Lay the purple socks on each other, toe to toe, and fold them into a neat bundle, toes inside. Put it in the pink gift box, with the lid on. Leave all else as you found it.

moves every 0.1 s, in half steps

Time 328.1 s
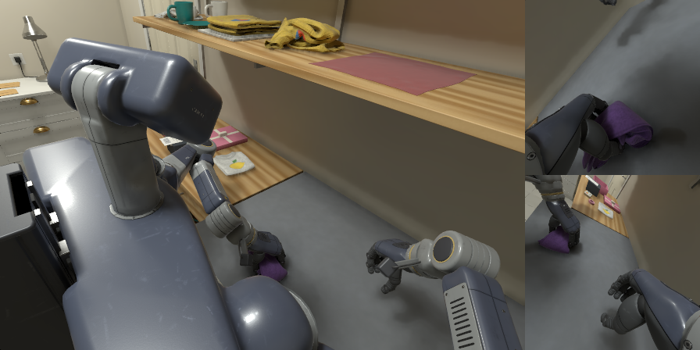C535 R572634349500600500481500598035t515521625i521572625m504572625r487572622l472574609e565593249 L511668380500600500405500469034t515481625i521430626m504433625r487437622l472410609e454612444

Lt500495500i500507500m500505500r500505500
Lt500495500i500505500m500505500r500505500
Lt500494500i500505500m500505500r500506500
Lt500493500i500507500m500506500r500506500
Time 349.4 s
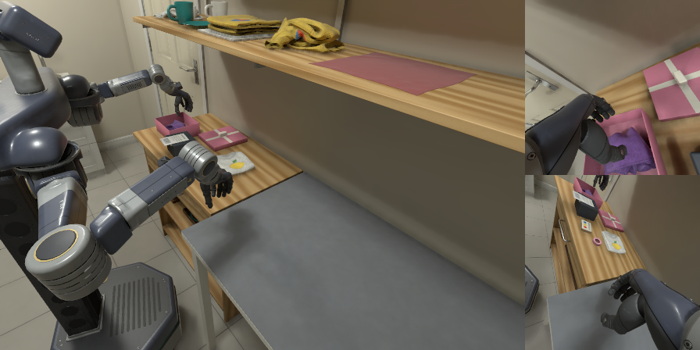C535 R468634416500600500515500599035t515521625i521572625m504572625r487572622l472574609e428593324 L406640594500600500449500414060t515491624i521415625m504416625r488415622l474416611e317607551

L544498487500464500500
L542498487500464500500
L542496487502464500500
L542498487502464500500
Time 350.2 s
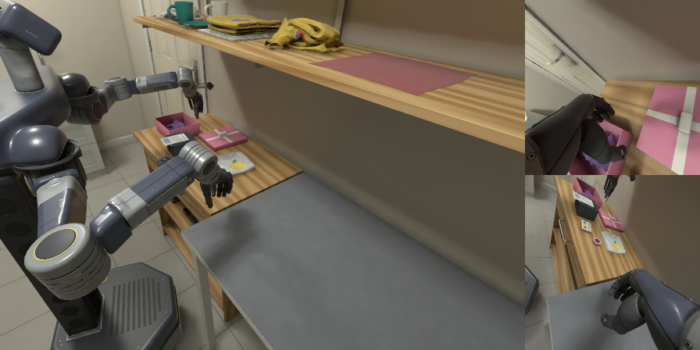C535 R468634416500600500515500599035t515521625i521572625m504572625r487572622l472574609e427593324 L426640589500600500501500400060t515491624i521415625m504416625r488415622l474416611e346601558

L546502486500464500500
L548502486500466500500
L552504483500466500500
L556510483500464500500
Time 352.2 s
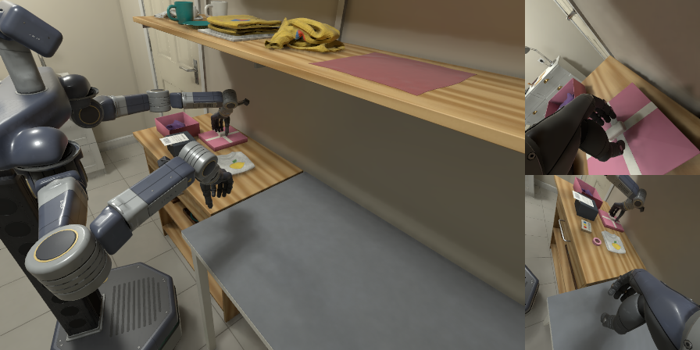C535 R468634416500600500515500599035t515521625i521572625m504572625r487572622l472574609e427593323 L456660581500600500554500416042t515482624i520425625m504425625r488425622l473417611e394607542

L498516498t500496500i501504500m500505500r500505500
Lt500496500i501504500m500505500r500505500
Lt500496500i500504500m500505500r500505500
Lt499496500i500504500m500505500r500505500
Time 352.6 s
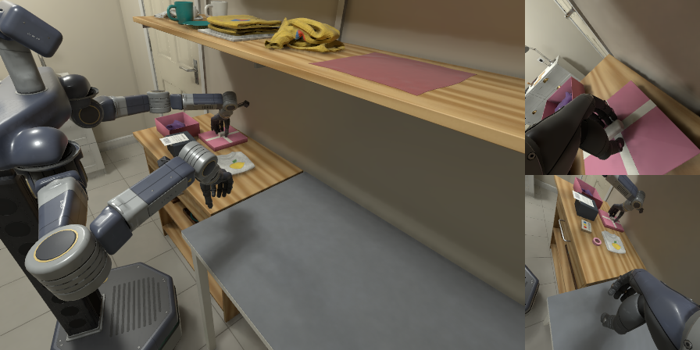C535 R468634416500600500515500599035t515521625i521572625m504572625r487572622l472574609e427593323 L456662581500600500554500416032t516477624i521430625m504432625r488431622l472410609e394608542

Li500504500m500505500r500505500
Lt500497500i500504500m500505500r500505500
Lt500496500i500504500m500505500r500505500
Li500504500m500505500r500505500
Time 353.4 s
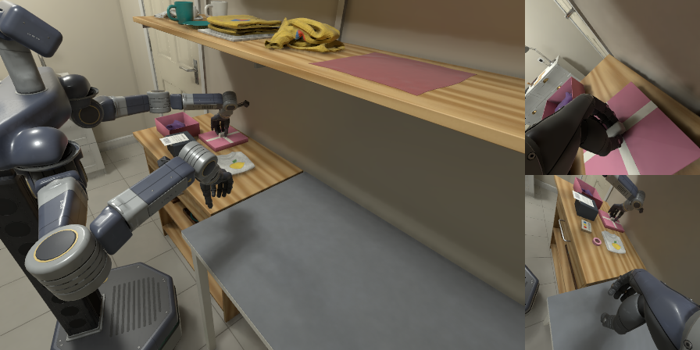C535 R468634416500600500515500599035t515521625i521572625m504572625r487572622l472574609e427593324 L456661581500600500554500416018t515473625i521439625m504440626r488442622l472410609e394608542

Lt500498499i499500500m500502499r500501500
Lt501490498i500502499m500504499r500501499
Lt501483496i500504498m501505498r500502499
Lt501481494i500508497m500505498
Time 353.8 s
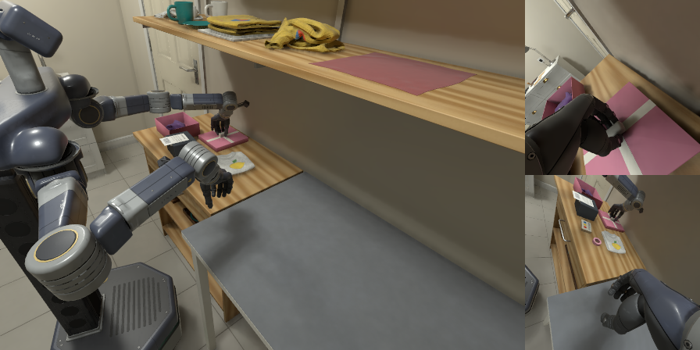C535 R468634416500600500515500599035t515521625i521572625m504572625r487572622l472574609e427593324 L456662581500600500554500416016t516471624i521439625m504441625r488443622l472410609e394608542

Lt501483495r500502499
Lm500506498r500502499
Lt500484495
hold
L496498501
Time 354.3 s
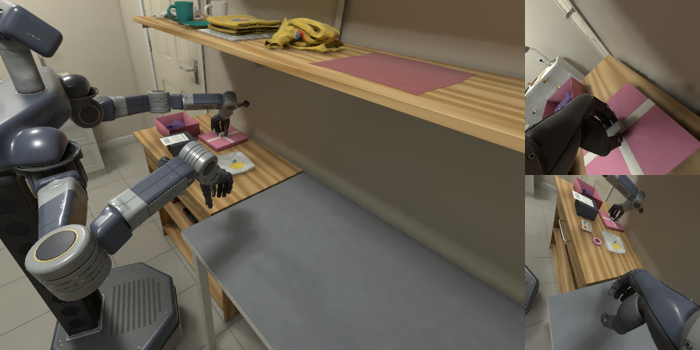C535 R468634416500600500515500599035t515521625i521572625m504572625r487572622l472574609e427593323 L456662581500600500554500416015t516470624i521439625m504442625r487444622l472410609e394608542

hold
hold
hold
L498474498
L498448498
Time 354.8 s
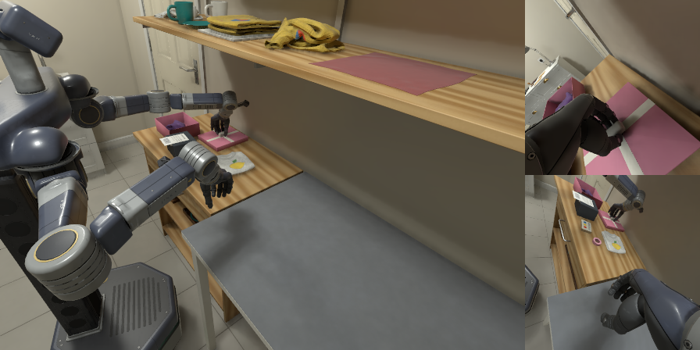C535 R468634416500600500515500599035t515521625i521572625m504572625r487572622l472574609e427593323 L456660581500600500554500416015t516470624i521439625m504442625r487444622l472410609e393607542

L496424501e501460504
L494412501500502500500e501448506
L482410503500508500500t499484495e484452517
L468424505500516500500
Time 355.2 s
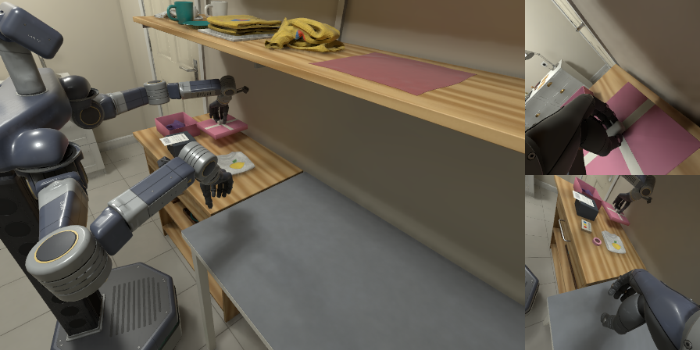C535 R468635416500600500515500599035t515521625i521572625m504572625r487572622l472574609e427594324 L455642582500600500552500415015t516470624i521439625m504442625r487444622l472410609e391598545

L451454512500526500500
L442482516500532500500
L442498516500536500500
L447500513500536500500
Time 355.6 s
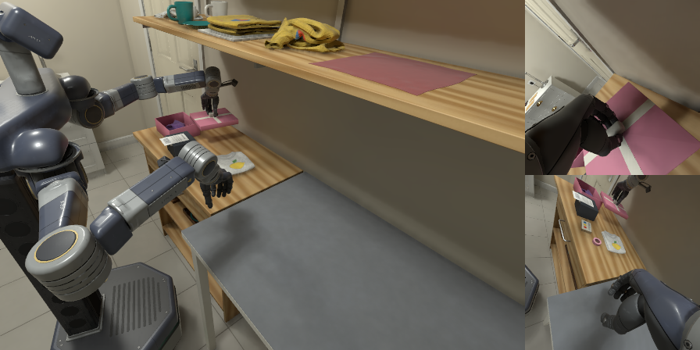C535 R468634416500600500515500599035t515521625i521572625m504572625r487572622l472574609e427594324 L444636585500600500531500405015t516470624i521439625m504442626r487444622l472410609e374597554

L453500510498536500500
L457498509498536500500
L459498509500536500500
L461498508500536500500t498484495m501506497e428506508
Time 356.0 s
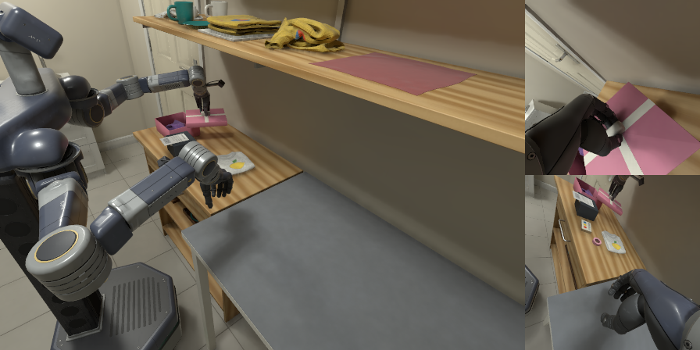C535 R468634416500600500515500599035t515521625i521572625m504572625r487572622l472574609e427594324 L434636587500600500504500400015t516470624i521439625m504442626r487444622l472410609e357599558

L461498508500536500500e432500505
L459500509500534500500
L459500509500534500500
L461494508500536498500
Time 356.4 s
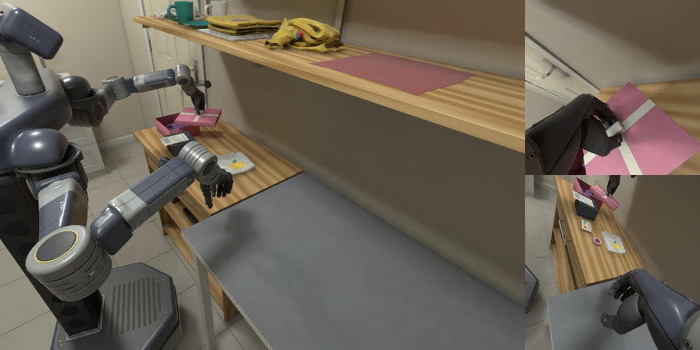C535 R468634416500600500515500599035t515521625i521572625m504572625r487572622l472574609e427594324 L426636589500600500478500403015t515470624i521439625m504442625r487443622l472410609e342601558

L459500509500536498500
L459498509500536500500
L461498508500536500500e443512485
L461500508500536500500e449510484
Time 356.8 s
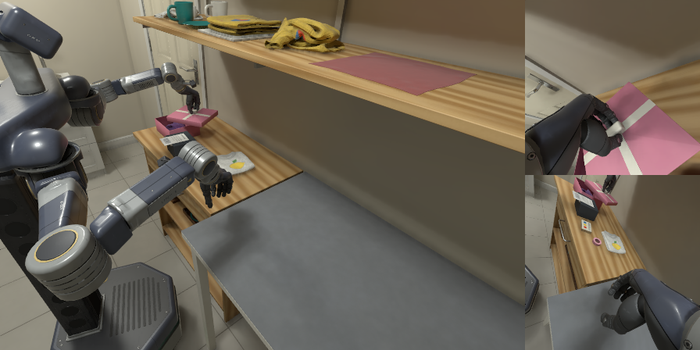C535 R468634416500600500515500599035t515521625i521572625m504572625r487572622l472574609e427593324 L417636591500600500452500412015t515470624i521439625m504442625r487443622l472410609e328604556

L459500509500536500500e453510483
L459500509500536500500
L457500509500536500500
L453502510500536500500
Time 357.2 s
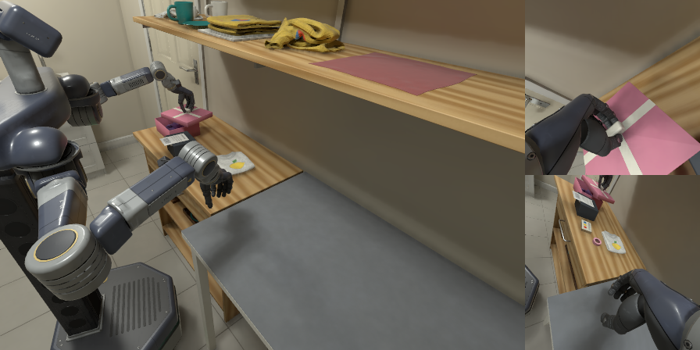C535 R468634416500600500515500599035t515521625i521572625m504572625r487572622l472574609e427593324 L409637594500600500430500428015t515470624i521439625m504442625r487443622l472410609e318607552

L441508514500532500500
L434516515500528500500
L441520514500516500500e464516476
L457516509500506500500
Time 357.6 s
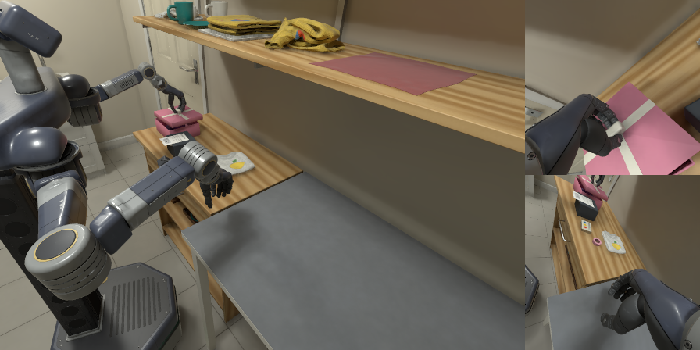C535 R468634416500600500515500599035t515521625i521572625m504572625r487572622l472574609e427593324 L396640597501600500418500443015t515470624i521439625m504442625r487443622l472410609e310612546

L478508504
hold
L500498498
L498498498
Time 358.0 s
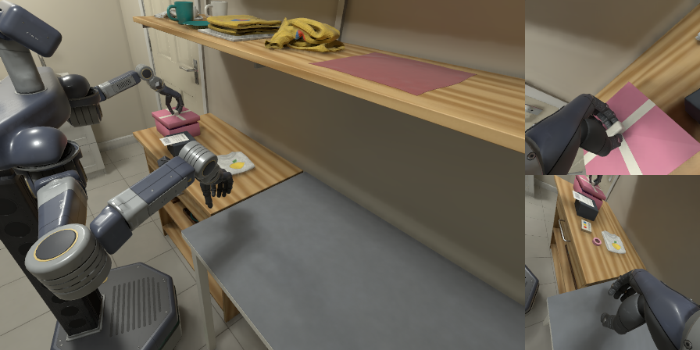C535 R468634416500600500515500599035t515521625i521572625m504572625r487572622l472574609e428593324 L394641597500600499417500444015t515470624i521439625m504442625r487443622l472410609e308613545

hold
L498502498502502500500
L500504498502506500500
L502506498502506500500
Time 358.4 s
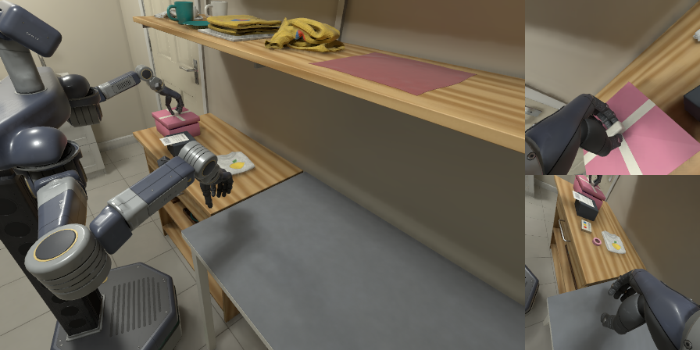C535 R468634416500600500515500599035t515521625i521572625m504572625r487572622l472574609e428593324 L394642597500600500416501446015t515470624i521439625m504442625r487443622l472410609e308614545

L502504498502506500500
L500502498
Lt498485496m500507497
hold
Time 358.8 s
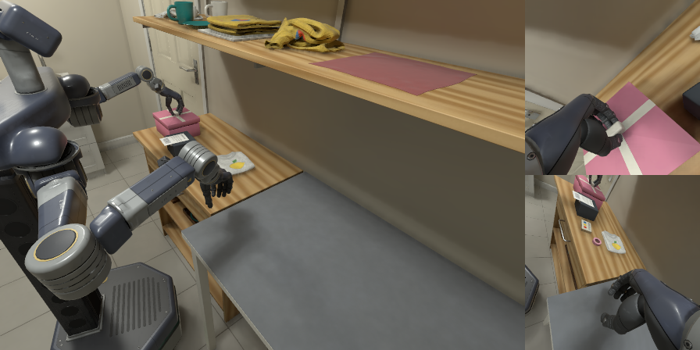C535 R468634416500600500515500599035t515521625i521572625m504572625r487572622l472574609e428593324 L394643597500600501415501448015t515471624i521440625m504442625r487443622l472410609e308614545

hold
L499500496
L501504496
L501508496
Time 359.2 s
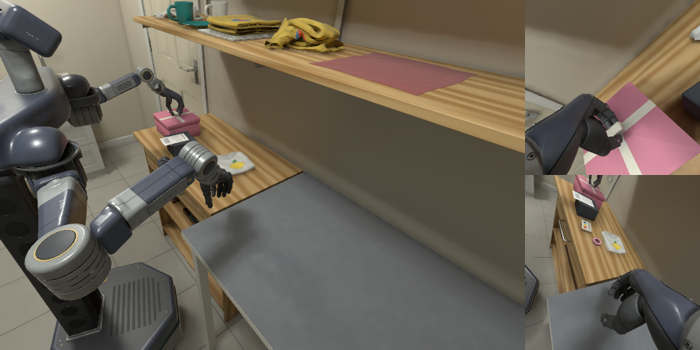C535 R468634416500600500515500599035t515521625i521572625m504572625r487572622l472574609e428593324 L394644597501600501415501448015t515471624i521440625m504442625r487443622l472410609e308615545

L499508496
L498508498
L498508498
L500508498
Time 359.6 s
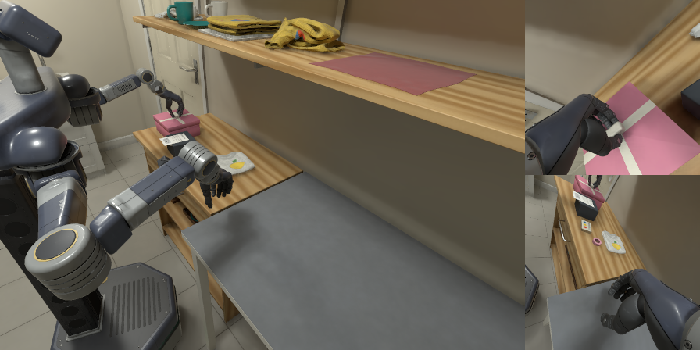C535 R468634416500600500515500599035t515521625i521572625m504572625r487572622l472574609e428593324 L394646597500600501415501448015t515471624i521440625m504442625r487443622l472410609e308616544

L500508498
L500508498
L498508498
L498508498
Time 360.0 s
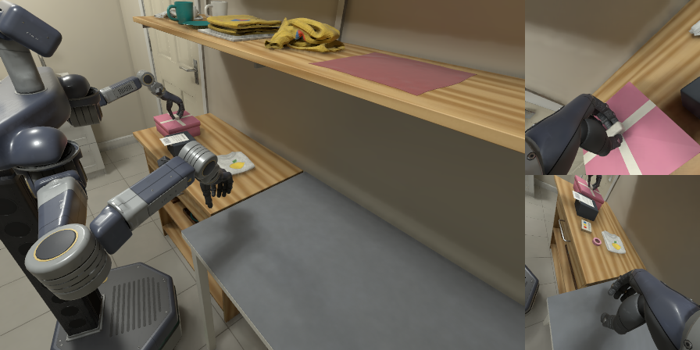C535 R468634416500600500515500599035t515521625i521572625m504572625r487572622l472574609e428593324 L394648597500600501415501448015t515471624i521440625m504442625r487443622l472410609e308617544

L498508498
L498508498
L500510498
L500510498
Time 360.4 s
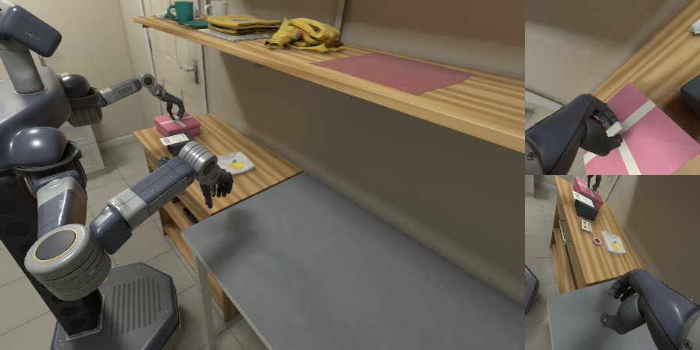C535 R468634416500600500515500599035t515521625i521572625m504572625r487572622l472574609e428593324 L394649597501600501415501448015t515471624i521440625m504442625r487443622l472410609e308619543

L498498498
hold
L500498500
hold
hold
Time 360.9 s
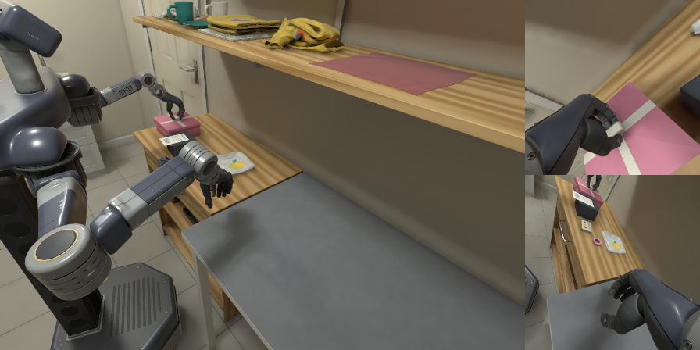C535 R468634416500600500515500599035t515521625i521572625m504572625r487572622l472574609e428593324 L394649597500600501415501448015t515471624i521440625m504442625r487443622l472410609e308619543

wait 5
Lt499490497i500504499m500504498
Lt500498500i500501500m500501500r500501500
Lt500501500i500499500m500499500r500499500l500499500
Lt500502500i500497500m500497500r500497500l500497499
Lt500503500i500496500m500496500r500496500l500496499
Lt500506500i500493500m500491500r500495499l500494498
Lt500512500i500487500m500485500r499484500l501494497
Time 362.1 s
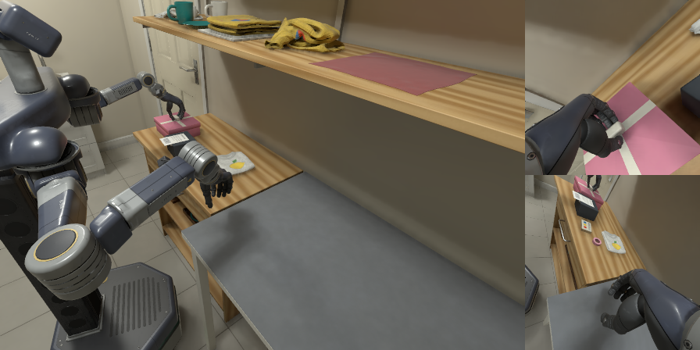C535 R468634416500600500515500599035t515521625i521572625m504572625r487572622l472574609e428593324 L394649597500600501415501448024t515475625i521435625m504437625r487439622l472407608e308619543

Lt500508500m500487500r500485500l501496498
Ll501497499
Li500497500m500497500r501494500l500501501
hold
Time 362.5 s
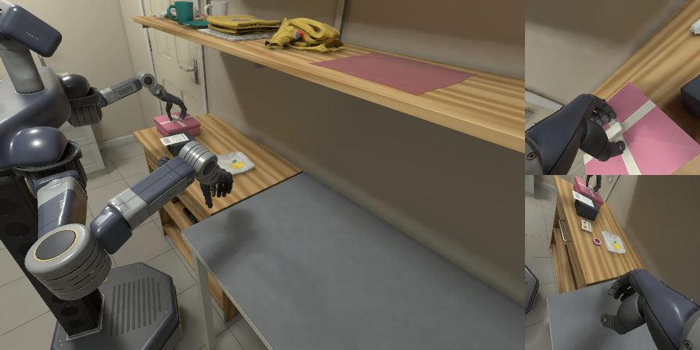C535 R468634416500600500515500599035t515521625i521572625m504572625r487572622l472574609e428593324 L394649597500600501415501448044t515483625i521424625m504424626r487424622l472402606e308619543

Ll500504502
Ll500505502
Ll500506502
Ll500506502
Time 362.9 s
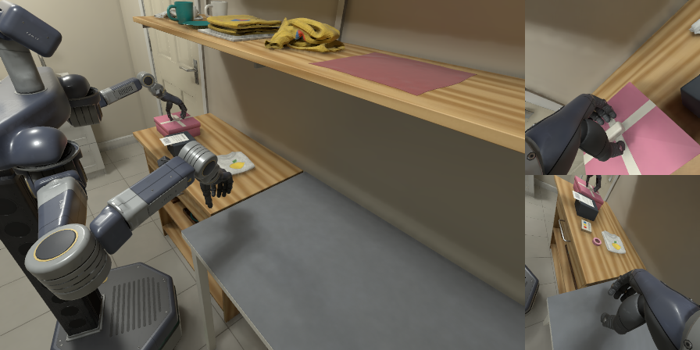C535 R468634416500600500515500599035t515521625i521572625m504572625r487572622l472574609e428593324 L394649597500600501415501448045t515483625i521424625m504423625r488423622l472408608e308619543

Ll500503501
Ll500503500
L498496498l500504500
L498492498l500507500
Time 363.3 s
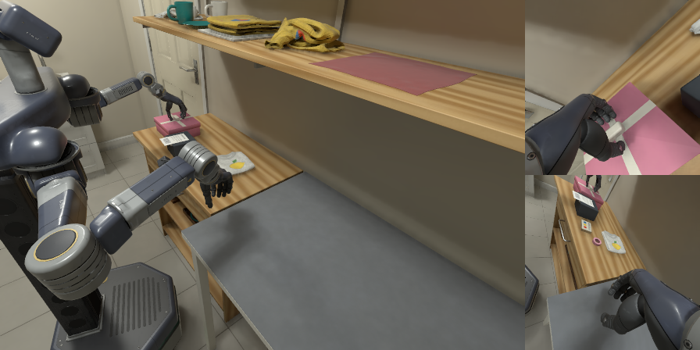C535 R468634416500600500515500599035t515521625i521572625m504572625r487572622l472574609e428593324 L394649597500600501415501448045t515483625i521424625m504423625r488423622l472414609e308619543

L500480498
L497462496l500505500
L495442495
L484432486e488462504
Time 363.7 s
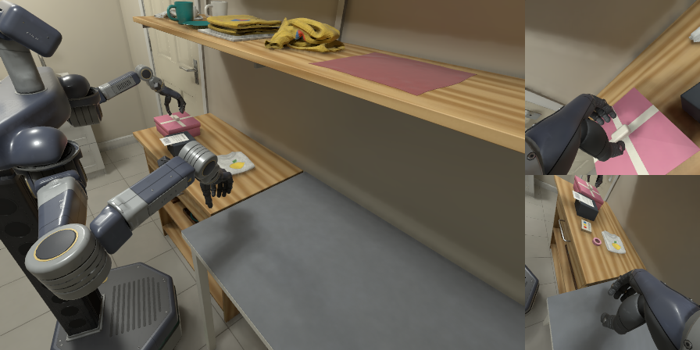C535 R468634416500600500515500599035t515521625i521572625m504572625r487572622l472574609e428593324 L394640596501600501415501448045t515483625i521424625m504423625r488423622l472420609e308615545

L465434469e470466489
L448442454e468502477
L436454446e479544471
L434464446e491562471
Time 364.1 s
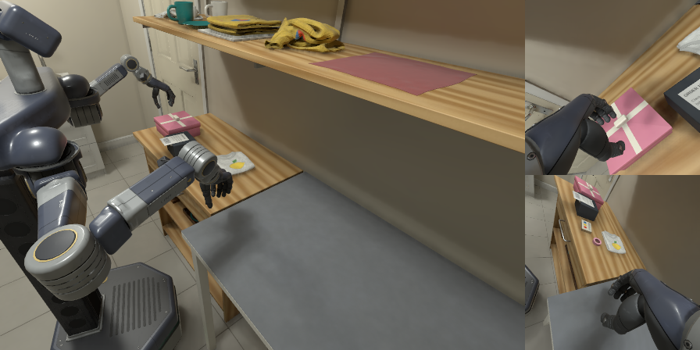C535 R468634416500600500515500599035t515521625i521572625m504572625r487572622l472574609e428593324 L382628587501600502415502448045t515483625i521424625m504423625r488423622l472420609e302615540

L437470450e504564477
L446476456e512556484
L458482466e515540491
L472488478e512524496
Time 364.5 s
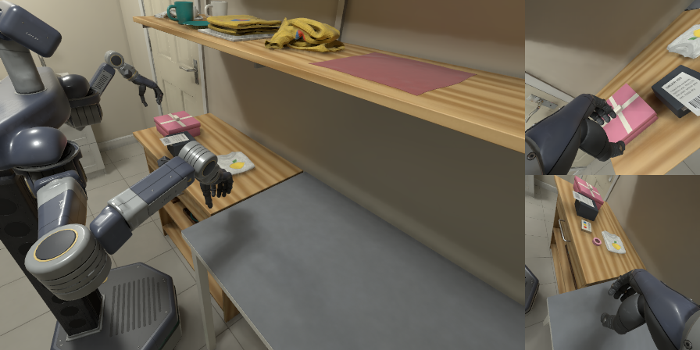C535 R468634416500600500515500599035t515521625i521572625m504572625r487572622l472574609e428593324 L372623578501600502415502447045t515483625i521424625m504423625r488423622l472421609e304627536

hold
L497498496
hold
hold
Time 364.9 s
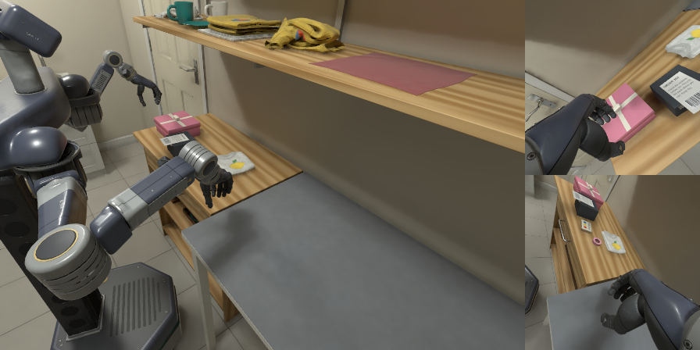C535 R468634416500600500515500599035t515521625i521572625m504572625r487572622l472574609e428593324 L371623578501600501415501448045t515483625i521424625m504423625r488423622l472421609e304628536

hold
hold
hold
hold
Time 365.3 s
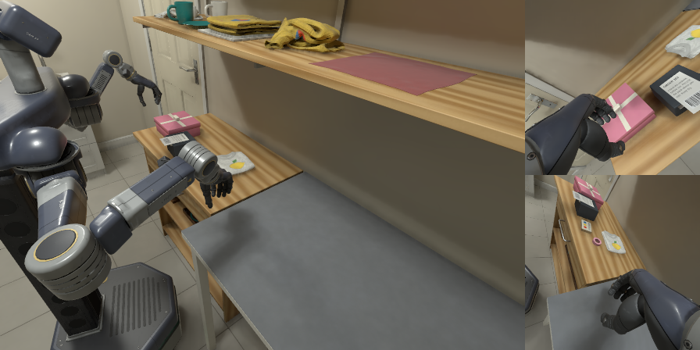C535 R468634416500600500515500599035t515521625i521572625m504572625r487572622l472574609e428593324 L371623578500600501415501448045t515483625i521424625m504423625r488423622l472421609e305628536

hold
